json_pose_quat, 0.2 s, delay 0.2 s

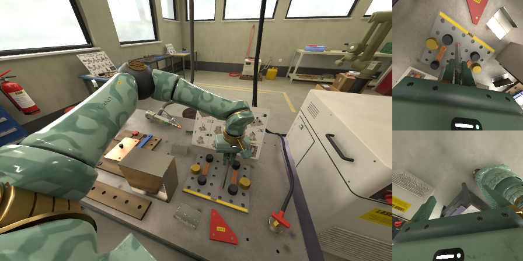R 267 -480 252, -1 0 -100, -91 42 1, 110. L 498 128 203, 0 0 -100, -54 84 0, 17. Base. Head 33 37. Camera 150 47 609, 67 44 -60, 55 -84 0
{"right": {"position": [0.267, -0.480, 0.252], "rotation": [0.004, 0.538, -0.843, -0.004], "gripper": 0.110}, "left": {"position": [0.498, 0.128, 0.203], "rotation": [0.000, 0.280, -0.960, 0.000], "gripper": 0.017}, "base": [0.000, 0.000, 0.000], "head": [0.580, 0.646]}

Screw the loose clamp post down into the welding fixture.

{"left": {"rotation": [0.001, -0.152, -0.988, 0.000], "gripper": 0.010}}
